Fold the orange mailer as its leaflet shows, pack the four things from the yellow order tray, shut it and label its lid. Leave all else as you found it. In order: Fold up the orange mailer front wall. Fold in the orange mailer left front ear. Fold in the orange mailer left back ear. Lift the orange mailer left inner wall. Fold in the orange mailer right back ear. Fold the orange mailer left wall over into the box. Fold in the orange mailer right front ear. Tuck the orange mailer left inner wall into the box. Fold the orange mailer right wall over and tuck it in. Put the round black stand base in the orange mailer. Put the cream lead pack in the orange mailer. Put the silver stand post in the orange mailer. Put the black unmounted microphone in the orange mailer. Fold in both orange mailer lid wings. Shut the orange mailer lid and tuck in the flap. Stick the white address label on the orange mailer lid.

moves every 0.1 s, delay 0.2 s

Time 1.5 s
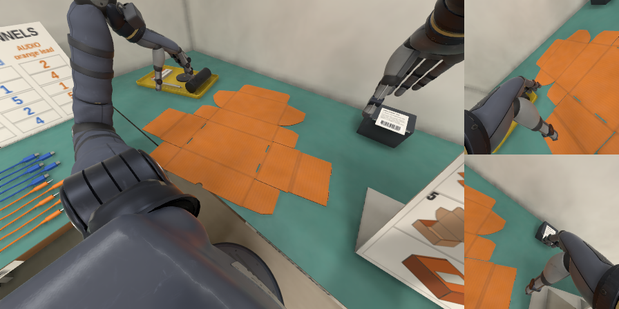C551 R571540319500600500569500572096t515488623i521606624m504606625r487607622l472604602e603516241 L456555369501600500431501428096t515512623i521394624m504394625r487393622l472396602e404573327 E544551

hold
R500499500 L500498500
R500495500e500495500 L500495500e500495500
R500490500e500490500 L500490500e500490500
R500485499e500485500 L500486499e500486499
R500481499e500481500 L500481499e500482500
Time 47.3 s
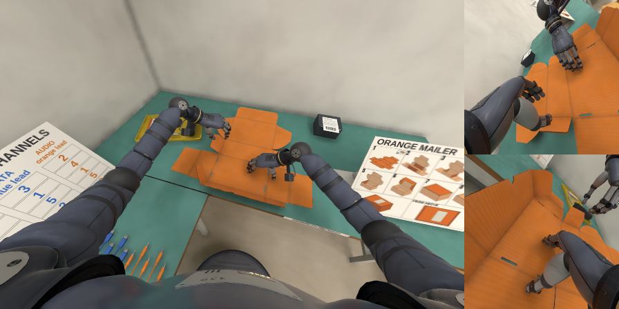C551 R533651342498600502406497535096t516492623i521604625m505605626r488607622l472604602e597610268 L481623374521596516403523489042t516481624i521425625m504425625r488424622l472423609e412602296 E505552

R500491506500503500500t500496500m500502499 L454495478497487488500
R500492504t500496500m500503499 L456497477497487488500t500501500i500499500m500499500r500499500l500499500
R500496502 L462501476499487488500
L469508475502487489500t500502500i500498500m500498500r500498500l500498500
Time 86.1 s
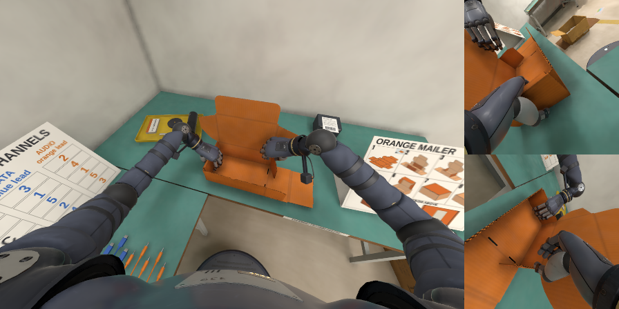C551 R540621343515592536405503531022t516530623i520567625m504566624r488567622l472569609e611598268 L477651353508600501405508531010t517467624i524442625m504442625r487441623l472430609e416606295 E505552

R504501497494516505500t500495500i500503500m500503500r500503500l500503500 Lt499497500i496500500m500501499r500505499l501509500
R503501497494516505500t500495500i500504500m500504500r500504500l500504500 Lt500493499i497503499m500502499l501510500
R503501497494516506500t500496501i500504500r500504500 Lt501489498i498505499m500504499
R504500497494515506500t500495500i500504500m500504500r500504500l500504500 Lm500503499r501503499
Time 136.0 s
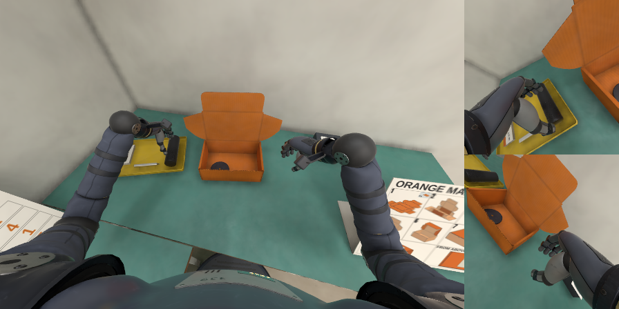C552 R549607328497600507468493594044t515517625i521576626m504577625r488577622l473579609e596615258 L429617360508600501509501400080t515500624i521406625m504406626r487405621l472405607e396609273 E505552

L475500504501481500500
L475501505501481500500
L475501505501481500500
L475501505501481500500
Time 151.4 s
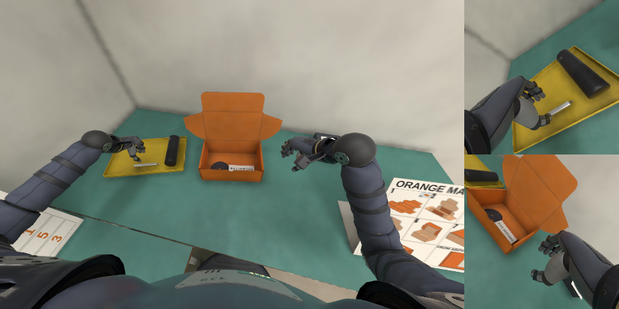C552 R549606328497600507468493594044t515517625i521576626m504577625r488577622l473579609e596615258 L397638357500600499510499400037t515479624i521427625m504427625r487426621l473425609e373589257 E505552

L500523500i500504500m500504500r500504500l500504500
L500511500t500496499i500501500m500501500
L500503499t500491498i500504500m500502500r500502500
L500502499t501485496i500507499m500503499r500505500l500505500
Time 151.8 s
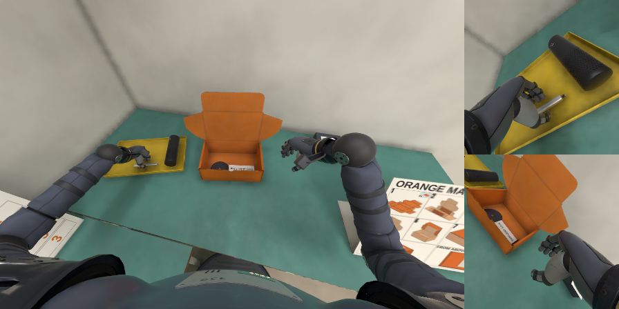C552 R549606328497600507468493594044t515517625i521576626m504577625r488577622l473579609e596615258 L397650357500600500510500400029t515475625i521432625m504431625r487430621l473429609e376594256 E505552

Lt502476492i500513497m500507498
Lt503471487i500517494m500509497r500505500l500505500
Lt503477489i500515494m500508497l500503500
Li499517494m500508498r500505499l500503500
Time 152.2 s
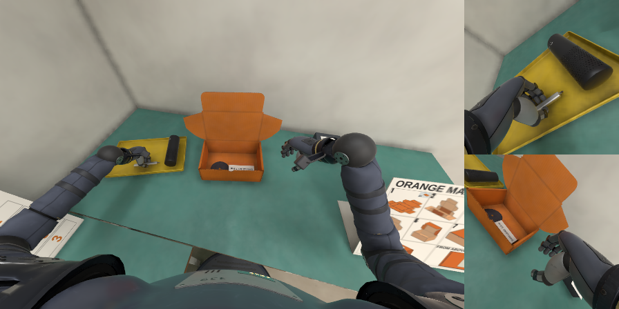C552 R549606328497600507468493594044t515517625i521576626m504577625r488577622l473579609e596615258 L397650357500600500510500400010t516460621i521436624m504435624r487435621l473433609e376594256 E505552

Lt503479490i499518494m500509497r501505498
L500500499t503478490r501505498l500502500
L500495500
L500486500t502476488i499519493m501509497r500503499l500502500
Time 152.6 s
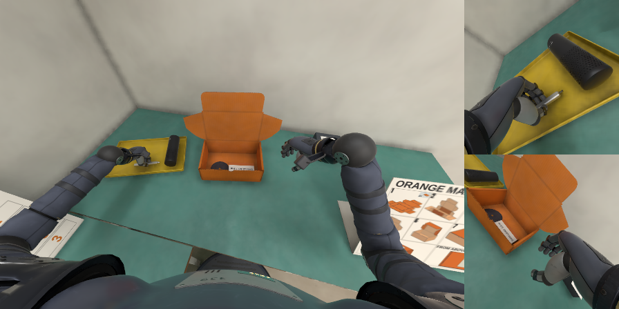C551 R549606328497600507468493594044t515517625i521576626m504577625r488577622l473579609e596615258 L397650357500600500510500400008t516460621i521436624m504437624r488437621l473436609e375594256 E505552

L500472500e491485502
L500462500e489480502
L500457500
L500458500
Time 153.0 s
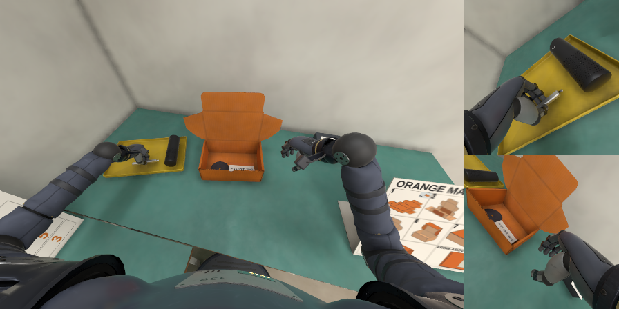C552 R549606328497600507468493594044t515517625i521576626m504577625r488577622l473579609e596615258 L397642357500600500510500400008t517460621i520436625m504437624r488438621l473438609e372588256 E505552

L500458500
L500461500
L500476500
hold
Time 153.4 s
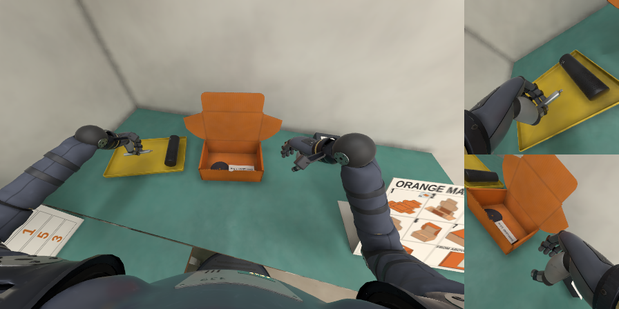C552 R549607328497600507468493594044t515517625i521576626m504577625r488577622l473579609e596615258 L397624357500600500510500400008t517460621i520436625m504437624r488438621l473439609e369581258 E505552

hold
hold
hold
L523497499
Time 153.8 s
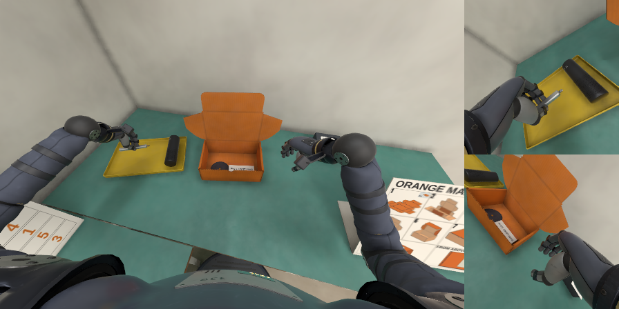C552 R549607328497600507468493594044t515517625i521576626m504577625r488577622l473579609e596615258 L397620357500600500510500400008t517460621i520436625m504437624r488438621l473439609e369580258 E505552

L545495498500501500500
L553495497500502500500
L552496497500502500500
L552497497500502500500t501476488i500520492r500501500l500501500
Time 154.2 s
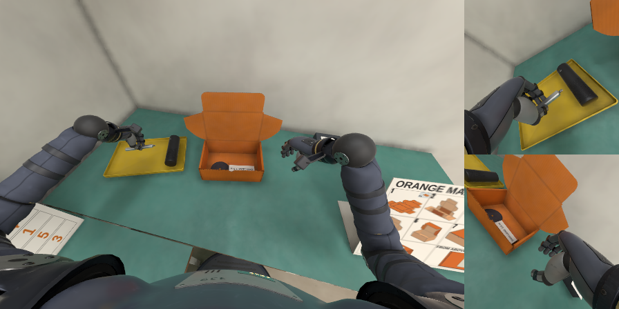C552 R549607328498600507468493594044t515517625i521576626m504577625r488577622l473579609e596615258 L409619356500600500509500400008t517460621i520436625m504437624r488438621l473439609e373586264 E505552

L551497497500502500500
L551498497500502500500
L552499498500502500500
L553500498500502500500
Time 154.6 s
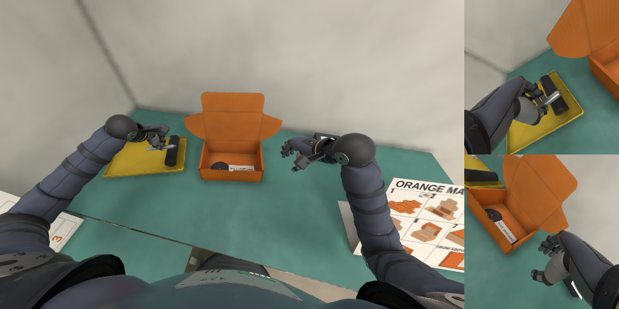C552 R549607328498600507468493594044t515517625i521576626m504577625r488577622l473579609e596615258 L432617355500600500506500400008t517460621i521437625m504437625r488438621l473439609e384595274 E505552

L552500497500502500500
L551500497500502500500
L551500497500502500500
L552501497500502500500
